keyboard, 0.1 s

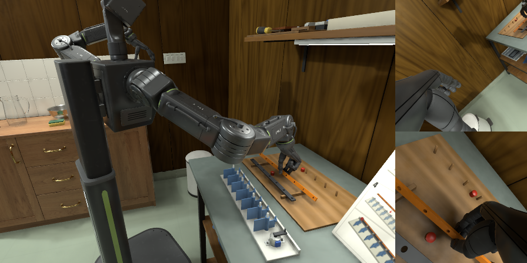R 311 474 750, -32 94 -15, 91 35 25, 3, tips 14 32 104, 20 47 105, 6 47 105, -8 35 51, -18 34 46. L -297 79 1292, 0 100 -1, -99 0 -17, 81, tips 13 10 103, 18 -89 104, 3 -90 105, -11 -90 102, -24 -88 86. Camera 1310, -1 36 93, 100 4 0

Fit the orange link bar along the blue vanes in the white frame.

R> a1 f1 w1 k1 e1 j2 x3
